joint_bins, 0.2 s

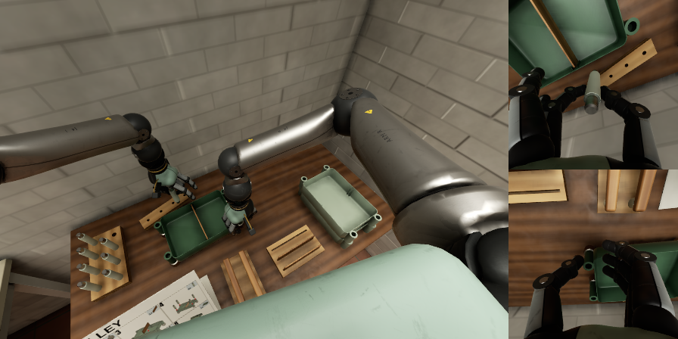R joints 83 19 -111 108 -70 -13 73, 411 -56 164, 0 1 -100, -26 97 0, 27, tips 0 -23 145, 23 22 147, 0 22 147, -23 21 146. L joints 89 24 -113 77 -67 4 39, 591 163 190, 0 0 -100, 28 96 0, 13, tips 0 16 143, 23 -78 145, 0 -15 146, -23 -78 145. Torso joints 811. Base. Camera 129 -20 831, 59 -17 -79, -28 -96 0

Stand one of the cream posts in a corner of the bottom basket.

129 128 129 129 127 129 129 55 128 128 128 128 128 128 128 128 128 128 128 128 131 107 130 118 124 134 139 0 128 128 128 128 128 128 128 128 128 128 128 128 125 128 128 128
